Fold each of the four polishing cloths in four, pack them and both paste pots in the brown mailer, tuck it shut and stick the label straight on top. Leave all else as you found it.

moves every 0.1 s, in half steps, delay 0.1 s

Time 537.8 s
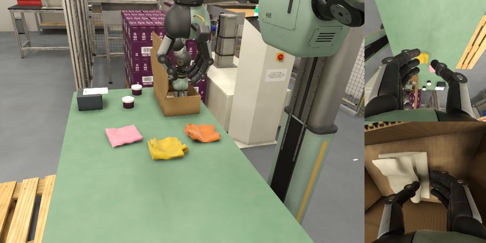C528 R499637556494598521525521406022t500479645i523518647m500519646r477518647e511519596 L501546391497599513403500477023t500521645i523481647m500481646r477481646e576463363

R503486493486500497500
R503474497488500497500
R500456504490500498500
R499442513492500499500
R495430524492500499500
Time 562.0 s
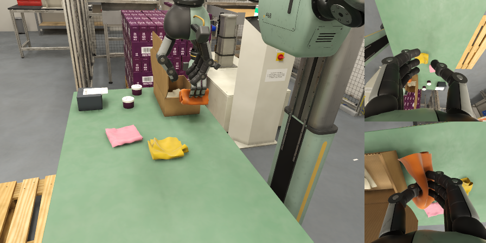C528 R515606514500600500526500403006t500487645i523509646m500511647r477509646e501503580 L501546391497599514403501477023t500521645i523481647m500481646r477481646e576464363

R472494579
R472498579
R471500577
R471500579
R473502578501500503500
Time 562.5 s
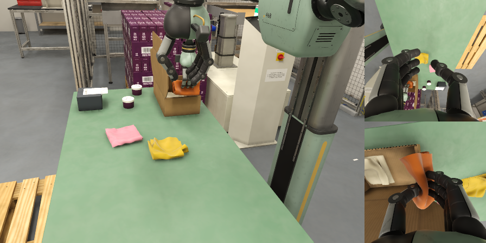C528 R507605535500600500526500403006t500487645i523509646m500511647r477509646e516503603 L501546391497599514403501477023t500521645i523481647m500481646r477481646e576464363

R475502578
R474502580502500501500
R476502576
R475504578
R475508578502500501500
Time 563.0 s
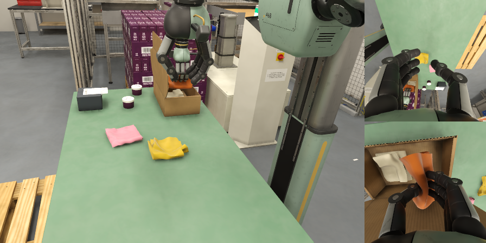C528 R500606556500600500526500403006t500487645i523509646m500511647r477509646e532506617 L501546391497599514403501477023t500521645i523481647m500481646r477481646e576464363

R478514575
R481522574
R482532571
R485542565
R490554548
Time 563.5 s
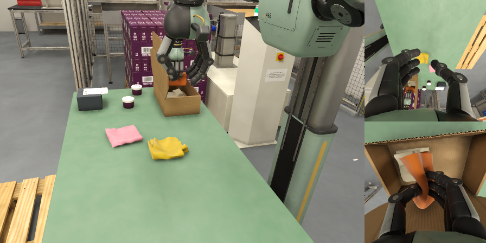C528 R493613576500600500526500403006t500487645i523509646m500511647r477509646e541509622 L501546391497599513403500477023t500521645i523481647m500481646r477481646e575464363

R492564531
R496556516
R501542507
R503520499
hold
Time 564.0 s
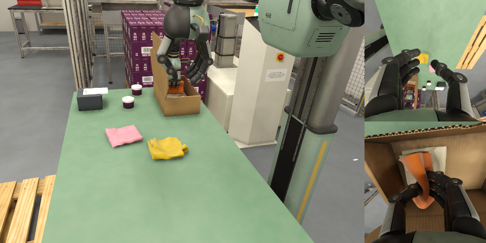C528 R491627583500600500526500403006t500487645i523509646m500511647r477509646e538511621 L500546391497599513403501477023t500521645i523481647m500481646r477481646e575464363

hold
hold
R502498501
hold
hold
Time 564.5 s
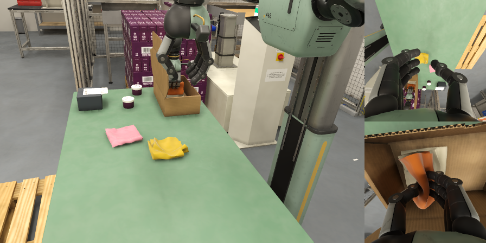C528 R492628583500600500526500403006t500487645i523509646m500511647r477509646e538511620 L501546391497599513403500477023t500521645i523481647m500481646r477481646e575464363

hold
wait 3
R504500495
R504504491
R505506487
R505510487
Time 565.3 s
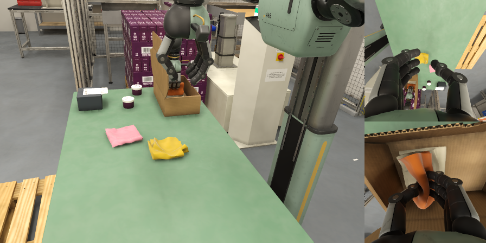C528 R492629581500600500526500403006t500487645i523509646m500511647r477509646e537512620 L501546391497599513403501477023t500521645i523481647m500481646r477481646e575464363

R508512486
R507512488
R504514491
R503516497
R501516503
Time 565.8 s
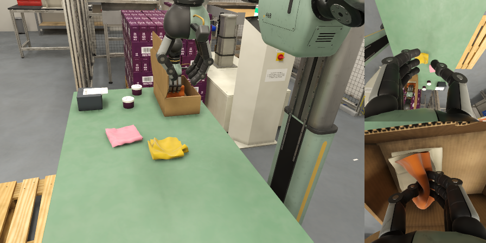C528 R493632579500600500526500403006t500487645i523509646m500511647r477509646e535513618 L501546391497599513403501477023t500521645i523481647m500481646r477481646e575464363

R499514508
R500514511
R501516509
R500512506
R500508504
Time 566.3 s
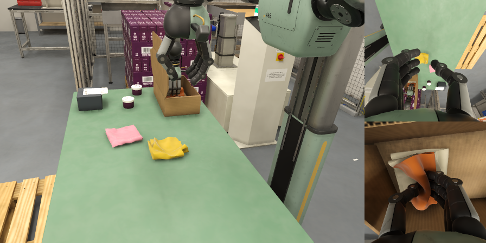C528 R492637581500600500526500403006t500487645i523509646m500511647r477509646e533514618 L501546391497599513403500477023t500521645i523481647m500481646r477481646e575464363

hold
hold
R502500501
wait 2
R502502501
R503504499
R503506499
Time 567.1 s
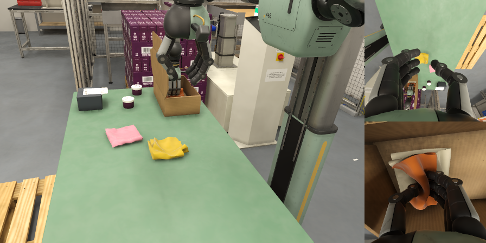C528 R492638581499600500526500403006t500487645i523509646m500511647r477509646e533515617 L501546391497599513403501477023t500521645i523481647m500481646r477481646e575464363

R502506501
R502506501
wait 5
Rt500499500i500501500m500500499r500502501
Rt500493500i500508500m500506500r500508501
Rt500487500i500515501m500513501r500515501
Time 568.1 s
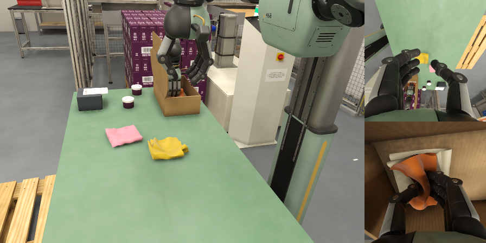C528 R492639581500600500526500403006t500487645i523510646m500511646r477509646e533515617 L501546391497599513403501477023t500521645i523481647m500481646r477481646e575464363

Rt500486499i500516500m500515500r500516500
Rt500489500i500514500m500514500r500515500
Rt500494500i500511500m500511500r500511500
Ri500508500m500508500r500508500
hold
